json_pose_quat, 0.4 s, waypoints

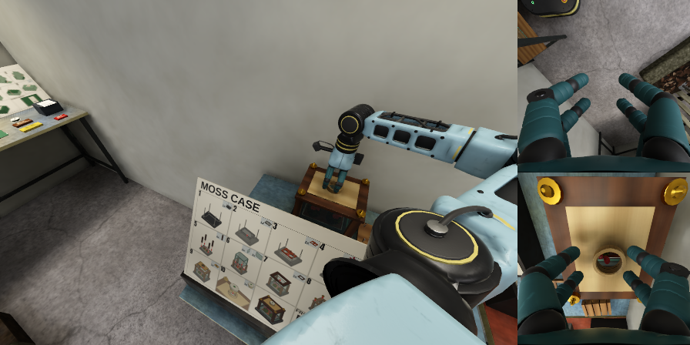R 306 -523 235, 1 -1 -100, 42 -91 1, 56, tips 18 -36 131, 19 36 131, -19 35 131, -19 -36 131. L 443 392 297, 1 0 -100, 10 100 0, 36, tips 19 26 131, 19 -26 131, -19 -26 131, -19 26 131. Base. Head -39 44. Camera 115 -52 699, 56 -45 -70, -62 -78 0
{"right": {"position": [0.306, -0.523, 0.235], "rotation": [0.005, 0.976, 0.217, 0.002], "gripper": 0.056, "thumb": [0.018, -0.036, 0.131], "index": [0.019, 0.036, 0.131], "middle": [-0.019, 0.035, 0.131], "ring": [-0.019, -0.036, 0.131]}, "left": {"position": [0.443, 0.392, 0.297], "rotation": [0.003, 0.049, 0.999, 0.000], "gripper": 0.036, "thumb": [0.019, 0.026, 0.131], "index": [0.019, -0.026, 0.131], "middle": [-0.019, -0.026, 0.131], "ring": [-0.019, 0.026, 0.131]}, "base": [0.000, 0.000, 0.000], "head": [-0.675, 0.769]}

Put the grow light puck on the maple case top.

{"right": {"position": [0.379, -0.399, 0.224], "rotation": [0.004, 0.962, 0.272, 0.003], "thumb": [0.019, -0.036, 0.131]}, "left": {"position": [0.444, 0.393, 0.297], "rotation": [0.002, 0.049, 0.999, 0.000], "ring": [-0.019, 0.025, 0.131]}}
